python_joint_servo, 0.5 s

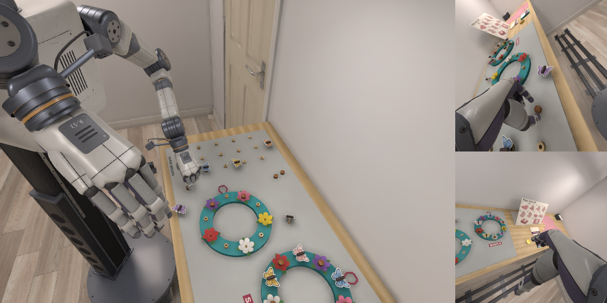R joints 95 58 -67 132 -107 105 -101, 450 -220 506, 0 0 -100, 98 -21 0, 96, tips 15 -12 123, 21 106 124, 4 106 125, -13 107 122, -28 104 102. L joints -6 53 -49 118 14 -36 23, 309 170 42, 0 0 -100, -76 65 0, 17, tips 15 -24 125, 15 -68 126, 6 -43 74, -10 -40 65, -21 -39 60. Torso joints 890. Base. Camera 649 -390 800, -22 70 -68, 95 30 0
right.servo_j([1.653, 1.015, -1.164, 2.307, -1.876, 1.825, -1.761])
right.gripper.move(0.096)
right.move_thumb(0.015, -0.012, 0.123)
right.move_index(0.021, 0.106, 0.124)
right.move_middle(0.004, 0.106, 0.125)
right.move_ring(-0.013, 0.107, 0.122)
right.move_little(-0.028, 0.104, 0.102)
left.servo_j([-0.109, 0.926, -0.855, 2.057, 0.236, -0.633, 0.394])
left.gripper.move(0.017)
left.move_thumb(0.015, -0.024, 0.125)
left.move_index(0.015, -0.068, 0.126)
left.move_middle(0.006, -0.043, 0.074)
left.move_ring(-0.010, -0.040, 0.065)
left.move_little(-0.021, -0.039, 0.060)
torso.move(0.890)
base.move(0.000, 0.000, 0.000)

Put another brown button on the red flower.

left.servo_j([-0.116, 0.896, -0.862, 1.998, 0.212, -0.590, 0.385])
left.gripper.move(0.015)
left.move_thumb(0.015, -0.028, 0.125)
left.move_index(0.015, -0.066, 0.126)
left.move_ring(-0.010, -0.041, 0.065)
left.move_little(-0.021, -0.039, 0.059)
